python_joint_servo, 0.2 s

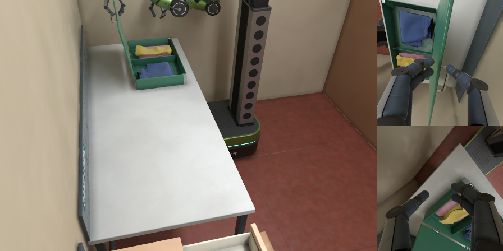R joints 8 -5 128 -20 -88 -153, 446 -313 992, 0 0 -100, -75 66 0, 42, tips 0 -31 146, 12 29 147, -12 29 147. L joints -11 52 79 -9 -94 -169, 736 109 1204, -4 0 -100, 100 7 -4, 23, tips 0 20 145, 12 -20 146, -12 -20 146. Torso joints 698. Base. Camera 773 1980 1953, -18 -74 -65, -97 23 1
right.servo_j([0.148, -0.087, 2.230, -0.351, -1.530, -2.668])
right.gripper.move(0.042)
right.move_thumb(0.000, -0.031, 0.146)
right.move_index(0.012, 0.029, 0.147)
right.move_middle(-0.012, 0.029, 0.147)
left.servo_j([-0.193, 0.899, 1.385, -0.156, -1.634, -2.945])
left.gripper.move(0.023)
left.move_thumb(0.000, 0.020, 0.145)
left.move_index(0.012, -0.020, 0.146)
left.move_middle(-0.012, -0.020, 0.146)
torso.move(0.698)
base.move(0.000, 0.000, 0.000)

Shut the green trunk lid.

right.gripper.move(0.043)
left.servo_j([-0.165, 0.876, 1.408, -0.149, -1.633, -2.955])
left.gripper.move(0.021)
left.move_thumb(0.000, 0.020, 0.146)
left.move_index(0.012, -0.019, 0.146)
left.move_middle(-0.012, -0.019, 0.146)
